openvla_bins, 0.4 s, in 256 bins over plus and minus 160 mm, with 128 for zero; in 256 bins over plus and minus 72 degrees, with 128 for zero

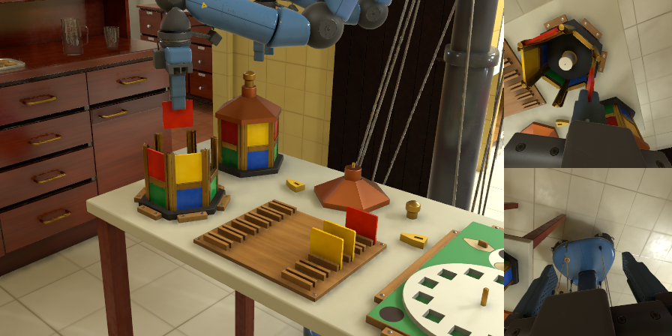R 36 -340 1685, -1 93 38, 31 -36 88, 94. L -157 -138 1206, 0 93 38, -30 -36 88, 3. Base. Camera 526, 1 -93 -38

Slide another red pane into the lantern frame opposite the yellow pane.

128 128 128 128 128 128 255 122 126 133 128 127 128 0 128 128 128
